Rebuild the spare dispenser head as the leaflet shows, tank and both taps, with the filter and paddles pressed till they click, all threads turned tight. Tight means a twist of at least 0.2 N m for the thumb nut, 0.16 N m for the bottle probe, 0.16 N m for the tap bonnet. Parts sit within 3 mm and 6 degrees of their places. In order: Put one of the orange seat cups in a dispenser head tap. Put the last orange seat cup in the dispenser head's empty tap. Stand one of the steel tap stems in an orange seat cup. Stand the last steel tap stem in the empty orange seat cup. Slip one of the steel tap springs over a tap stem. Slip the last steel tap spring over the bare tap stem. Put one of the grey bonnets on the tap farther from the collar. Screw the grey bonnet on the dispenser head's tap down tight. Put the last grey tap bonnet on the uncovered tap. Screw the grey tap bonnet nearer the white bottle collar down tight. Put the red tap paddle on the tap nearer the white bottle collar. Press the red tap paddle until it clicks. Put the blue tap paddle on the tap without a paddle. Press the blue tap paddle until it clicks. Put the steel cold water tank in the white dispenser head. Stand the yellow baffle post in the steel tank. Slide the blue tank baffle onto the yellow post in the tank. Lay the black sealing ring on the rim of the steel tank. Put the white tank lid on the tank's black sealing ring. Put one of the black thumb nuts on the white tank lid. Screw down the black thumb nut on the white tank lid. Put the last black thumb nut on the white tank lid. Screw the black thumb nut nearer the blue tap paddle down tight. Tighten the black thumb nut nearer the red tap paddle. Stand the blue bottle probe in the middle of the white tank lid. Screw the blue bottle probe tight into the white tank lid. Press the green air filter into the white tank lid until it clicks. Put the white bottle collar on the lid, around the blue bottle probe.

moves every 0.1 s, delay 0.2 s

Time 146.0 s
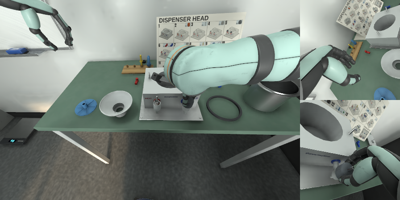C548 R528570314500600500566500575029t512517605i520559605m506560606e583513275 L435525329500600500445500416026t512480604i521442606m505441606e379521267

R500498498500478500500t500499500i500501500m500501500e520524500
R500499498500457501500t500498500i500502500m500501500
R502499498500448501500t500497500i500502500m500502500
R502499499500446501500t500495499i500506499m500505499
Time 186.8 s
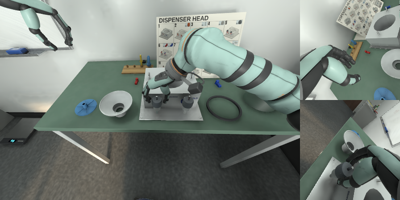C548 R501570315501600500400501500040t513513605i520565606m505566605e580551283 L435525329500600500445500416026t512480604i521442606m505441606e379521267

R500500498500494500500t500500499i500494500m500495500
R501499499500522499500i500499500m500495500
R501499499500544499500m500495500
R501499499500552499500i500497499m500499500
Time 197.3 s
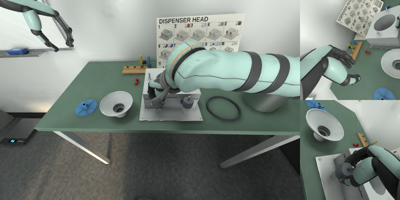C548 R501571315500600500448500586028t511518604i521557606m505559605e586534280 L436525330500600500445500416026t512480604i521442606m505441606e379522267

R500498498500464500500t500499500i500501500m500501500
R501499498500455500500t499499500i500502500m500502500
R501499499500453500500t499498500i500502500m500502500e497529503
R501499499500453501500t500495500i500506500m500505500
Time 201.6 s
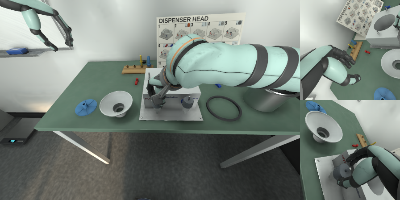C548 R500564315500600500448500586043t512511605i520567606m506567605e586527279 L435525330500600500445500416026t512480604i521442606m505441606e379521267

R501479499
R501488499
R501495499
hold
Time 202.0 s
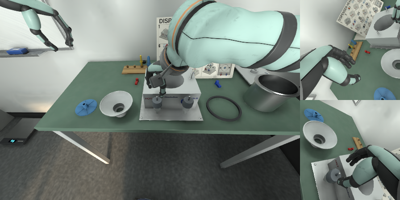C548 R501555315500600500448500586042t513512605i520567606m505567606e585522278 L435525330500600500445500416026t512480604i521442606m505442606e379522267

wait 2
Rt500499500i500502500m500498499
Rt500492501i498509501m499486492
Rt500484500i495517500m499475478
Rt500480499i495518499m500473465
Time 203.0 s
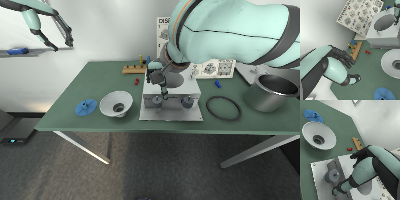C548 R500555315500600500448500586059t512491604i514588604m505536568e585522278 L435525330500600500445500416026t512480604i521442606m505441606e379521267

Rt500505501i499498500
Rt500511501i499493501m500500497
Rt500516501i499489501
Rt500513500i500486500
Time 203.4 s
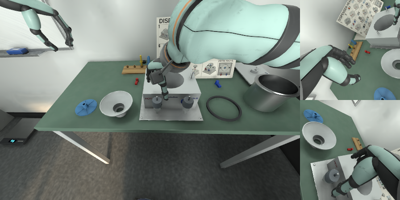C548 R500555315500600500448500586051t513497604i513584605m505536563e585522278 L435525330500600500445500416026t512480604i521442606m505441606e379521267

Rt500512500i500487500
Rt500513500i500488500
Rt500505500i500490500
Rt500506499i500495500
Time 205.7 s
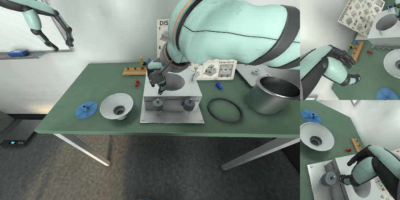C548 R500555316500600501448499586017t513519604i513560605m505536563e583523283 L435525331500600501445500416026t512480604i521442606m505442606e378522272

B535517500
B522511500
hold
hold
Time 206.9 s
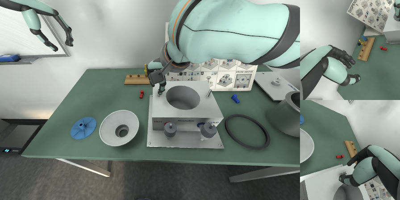C548 R500555315500600500448500586017t513519604i513560605m505536563e585522278 L435525329500600500445500416026t512480604i521442606m505441606e379521267

R496500509500498500500
R491501519500495500500
R486503528500492500500
R482506534501490500500
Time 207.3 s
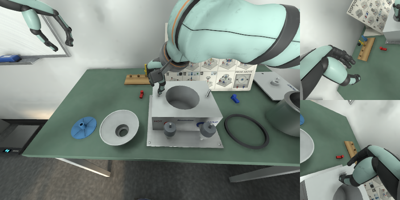C548 R499555318500600500446500584017t513519604i513560605m505536563e582524280 L435525330500600500445500416026t512480604i521442606m505441606e379522267

R480512538501488501500
R480518540501487501500
R481524539501487500500
R483529535501487500500
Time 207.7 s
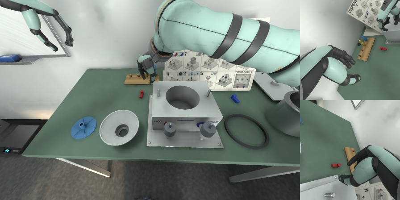C548 R491560333500600499433501574017t513519604i513560605m505536563e569533285 L435525330500600500445500416026t512480604i521442606m505441606e379521267

R487533526501488501500
R491534517502490501500
R496529509502493501500
R499521502501496501500
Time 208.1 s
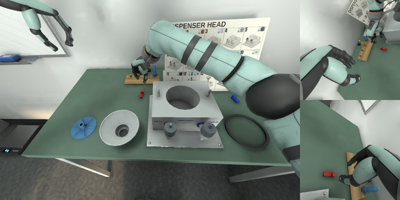C548 R484573347500600499420501560017t513519604i513560605m505536563e556544287 L436525329500600500445500416026t512480604i521442606m505442606e379521267

R501510499
R501502499
hold
hold
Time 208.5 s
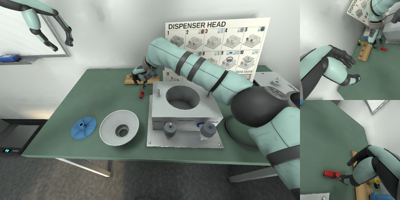C548 R483581349500600500417500556017t513519604i513560605m505536563e555548287 L436525329500600500445500416026t512480604i521442606m505441606e379521267

R501510498
R502520497
R502520498500501499500
R501515498
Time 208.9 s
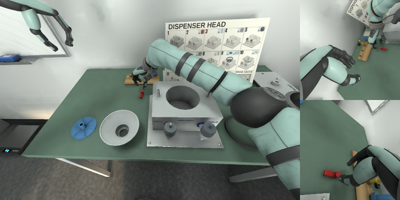C548 R483585349499600500417500556017t513519604i513560605m505536563e556551287 L436525329500600500445500416026t512480604i521442606m505441606e379521267

R501508498501500500500
hold
hold
Rt500503500i500498500
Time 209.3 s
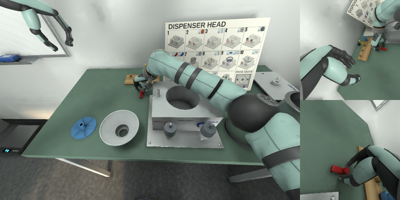C548 R483591349500600500417500557017t513519604i513560605m505536563e556553287 L436525329500600500445500416026t512480604i521442606m505441606e379521267

Rt500505500i500496500
hold
Rt500504500i500496500
Rt500503500i500496500
Rt500503500i500496500
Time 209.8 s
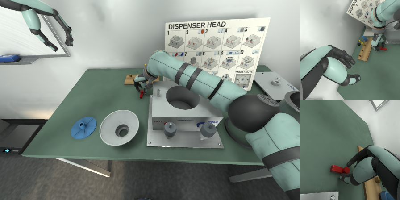C548 R483591349500600500418500557011t513523604i513557605m505536563e556553287 L436525329500600500445500416026t512480604i521442606m505441606e379521267

Rt500503500i500496500
Rt499503500i500496500
Rt500503500i501496500
Rt500502499i500498499
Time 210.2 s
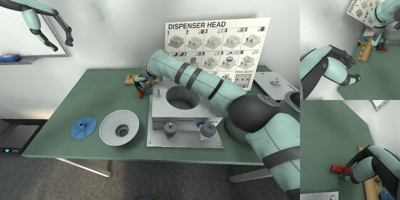C548 R483591349500600500418500557006t513526604i513553605m505536563e556553287 L436525329500600500445500416026t512480604i521442606m505441606e379521267

Rt501506498i501494498m500500498
Rt501511496i501489496m500500497
hold
Rt501511497m500500497
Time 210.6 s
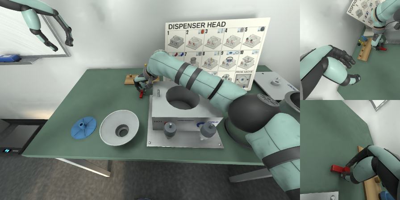C548 R483591349500600500418500557004t513527604i513551605m505536561e556553287 L436525329500600500445500416026t512480604i521442606m505442606e379521267

Rt501510497m500500497
hold
Rt500506498i501493498m500500497
Rt500503499i500496499
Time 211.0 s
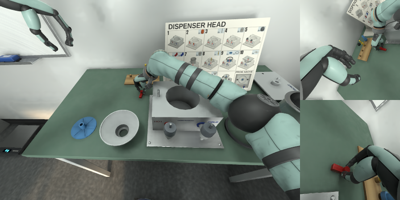C548 R483591349500600500418500557003t513528604i513551605m505537558e556553287 L436525329500600500445500416026t512480604i521442606m505441606e379521267

Rm500500498
Ri501496499m500501499
hold
hold
hold
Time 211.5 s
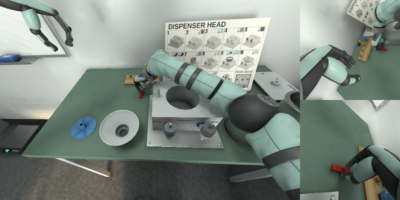C548 R483591349500600500418500557005t513527604i513552605m505537555e556553287 L436525329500600500445500416026t512480604i521442606m505442606e379521267

R501488498
R501476497
R503465493500499500500
R505457488
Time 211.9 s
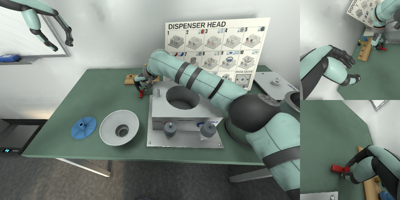C548 R483588349500600501418500557005t513527604i513552605m505538555e556551287 L436525329500600500445500416026t512480604i521442606m505441606e379521267

R509454480500499500500t501505499i500495498e516476500
R513457472500498500500t501506499i500494498e523477498
R516462465499498500500t501507498i501493498m500500499e528481496
R517468460499498500500t501509498i501492498m500500498e530484494
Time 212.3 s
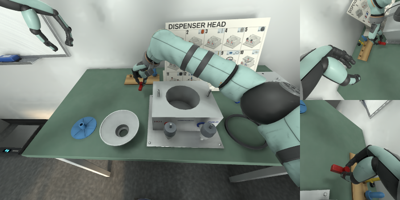C548 R486570343500600501417500555005t513527604i513551605m505538555e564541287 L436525329500600500445500416026t512480604i521442606m505442606e379521267

R519475456499498500500t501510497i502491497
R520479453499498500500t501511497i502489497
R521484452498498500500t501510497i502489496
R521488451498498500500t501511497
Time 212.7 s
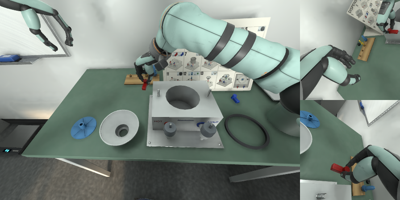C548 R493558325500600502415499553004t514528604i513551605m505538553e579534283 L435525329500600500445500416026t512480604i521442606m505442606e379521267

R522493450499498499500m500500499
R522497451499497499500
R520502454
R517506460498498500500
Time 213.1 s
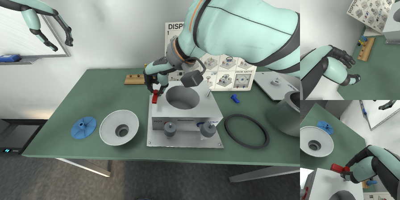C548 R502554304500600502414499551004t514528604i514551605m505538553e593530276 L435525330500600500445500416026t512480604i521442606m505441606e379521267

R512509471498498500500
R508510482499498500500
R504507491
hold
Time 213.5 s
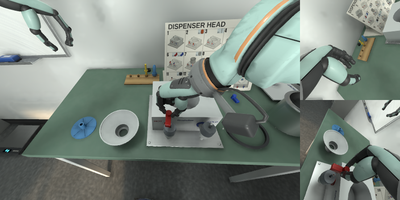C548 R508557290500600501412499548004t514528604i514551605m505538552e601531271 L435525330500600500445500416026t512480604i521442606m505441606e379522267

hold
hold
R501499499497493501500
R502500500496487503500
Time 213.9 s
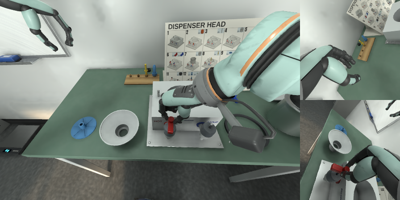C548 R509558288500600501412500548004t514528604i514551605m505538552e601531270 L435525330500600500445500416026t512480604i521442606m505441606e379521267

R501500500498490503500
hold
hold
hold
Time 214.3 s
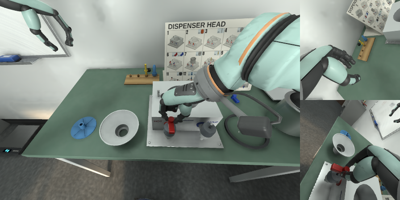C548 R509559288497600497407498536004t514528604i514551605m505538552e602535270 L435525330500600500445500416026t512480604i521442606m505441606e379521267

R501499499
hold
R501501499500500501500
R501503499499500502500
R501503499
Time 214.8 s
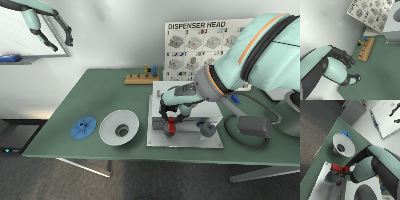C548 R509559289497600497407498536004t514528604i514551605m505538552e602536270 L435525330500600500445500416026t512480604i521442606m505441606e379521267

R501503499
R501504498
R501505498
R501506499
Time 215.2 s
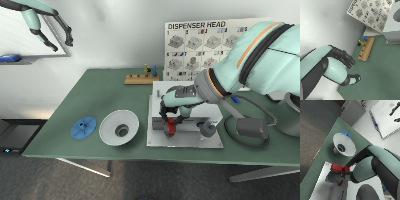C548 R509561289495600496407497536004t514528604i514551605m505538552e603538270 L435525330500600500445500416026t512480604i521442606m505442606e379521267

R500505499
R500502499
hold
hold
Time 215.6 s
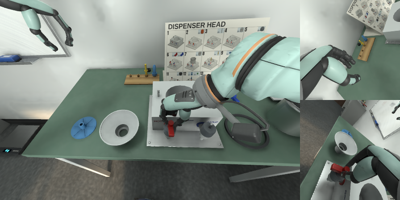C548 R509564288495600496407497536004t514528604i514551605m505538552e603539270 L435525330500600500445500416026t512480604i521442606m505442606e379521267

R501500499
Rt501509498i501492498
Rt500503499i500497499
Rt500499500i500501500
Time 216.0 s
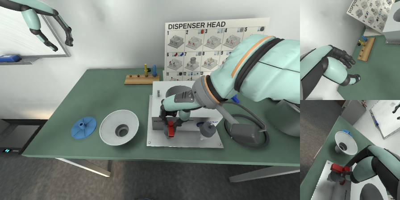C548 R509564289495600496407497536004t514528604i514551605m505538552e603539270 L435525330500600500445500416026t512480604i521442606m505441606e379522267

Rt500498500
Rt500498500i500501500
Rt500497500i500502500
Rt500496500i500504500
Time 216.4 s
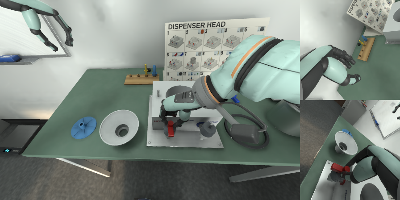C548 R509564289495600496407497536007t514526604i513553605m505538552e603540270 L435525330500600500445500416026t512480604i521442606m505441606e379522267

Rt500496500m500500501
Ri500503500m500499505
Rt499498500m500500506
R500498499m500500506
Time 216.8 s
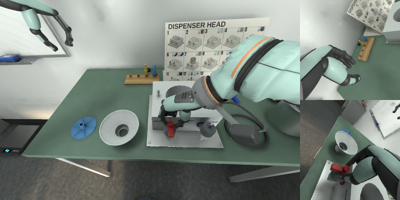C548 R509564289495600496407497536012t514522604i513556605m505537553e603540270 L435525330500600500445500416026t512480604i521442606m505441606e379521267

R500494499i499501500m500500505
R500489498501500500500m500500502
R500487498502500497500m500500502
R500488498503500495500m500500502
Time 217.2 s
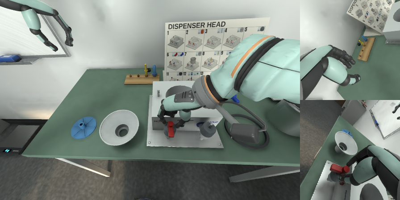C548 R509563289495600496407497536014t513521604i513558605m505537560e603538270 L435525330500600500445500416026t512480604i521442606m505441606e379521267

R500492498503500497500
hold
hold
hold
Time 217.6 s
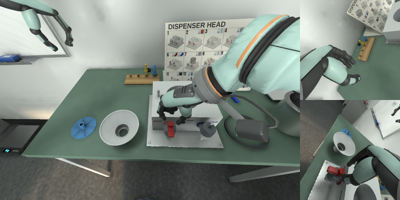C548 R509559288500600500407500536014t513521604i512558605m505537562e602534271 L435525330500600500445500416026t512480604i521442606m505441606e379522267

Rt503501500i500504501m500500501
Rt523511498i499518500m499500512
Rt539528488i502540493m497524539
Rt540544474i507551481m496569537
Rt520552464i509541480m498586514
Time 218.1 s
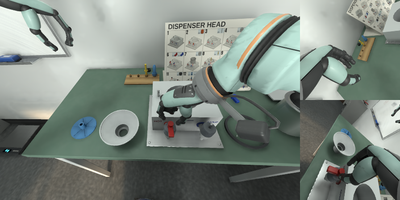C548 R509559288500600500407500536014t534529603i512576605m505537577e601534271 L435525330500600500445500416026t512480604i521442606m505442606e379521267

Rt499544466i508525482m501568490
Rt489527480
Rt492509493i501501499m501508494
Rt495496505i495482515m500482510
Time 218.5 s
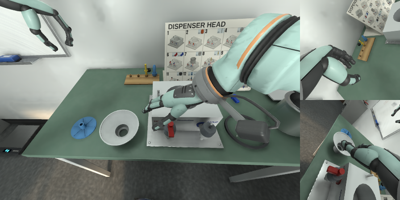C548 R509559288500600500407500536026t556580566i521617585m503620594e601534271 L435525330500600500445500416026t512480604i521442606m505441606e379521267

Rt494482511i492453524m500440511
Rt485471510i493437520m501421487
Rt475463502i498440507m502435464
Rt475467495m503468463
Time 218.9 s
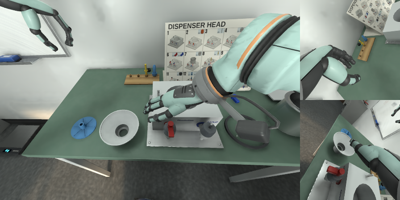C548 R509559288500600500407500536000t546575572i515590603m503585605e601534271 L435525330500600500445500416026t512480604i521442606m505441606e379521267

Rt484479495i501483497
Rt491489498i501492498
Rt497497498m500500495
R500499499i500497499
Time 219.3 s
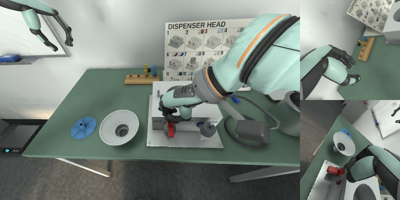C548 R509559288500600500407500536000t521540570i514543605m505537566e601534271 L435525330500600500445500416026t512480604i521442606m505441606e379521267

R500501500t499499499i500499500
R500502501t499499499
R501501500
R501500499t499500499
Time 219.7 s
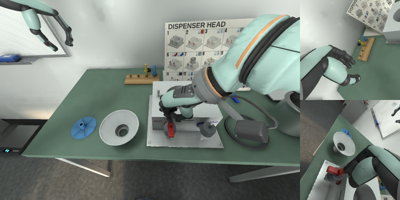C548 R509560289500600500407500536000t519538568i515540605m505537562e601535271 L435525330500600500445500416026t512480604i521442606m505441606e379522267

R501500498
Rt499500500
hold
hold
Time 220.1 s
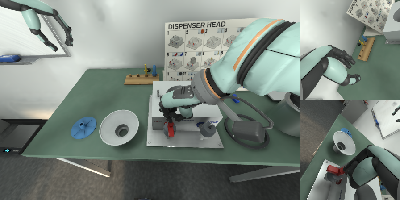C548 R509561289500600500407500536000t518537568i515540605m505537562e601535271 L435525330500600500445500416026t512480604i521442606m505442606e379521267

R501499499
R501500499
R501501499
R501501499
R501502499
R501503499
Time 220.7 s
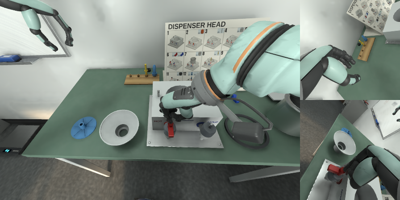C548 R509561289500600500407500536000t518537568i515540605m505537562e602535271 L435525330500600500445500416026t512480604i521442606m505441606e379521267

R501504499i499501500
R501505499
R502506499
R502507498i499500500
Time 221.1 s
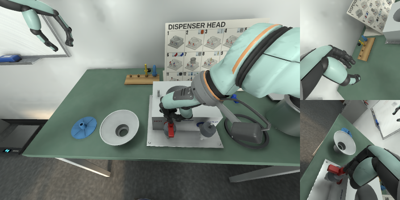C548 R509562289500600500407500536000t518537568i515539604m505537562e602536271 L435525330500600500445500416026t512480604i521442606m505441606e379522268

Ri499501501
hold
hold
R502500498i499503501
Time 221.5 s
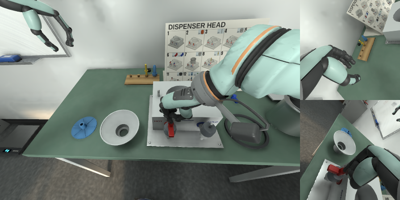C548 R509562289499600500407499536000t517537568i515538604m505537562e602536271 L436525330500600500445500416026t512480604i521442606m505441606e379522268

R501492498
R501484499i499503501
R501478498i500501500
R500479498i500499500
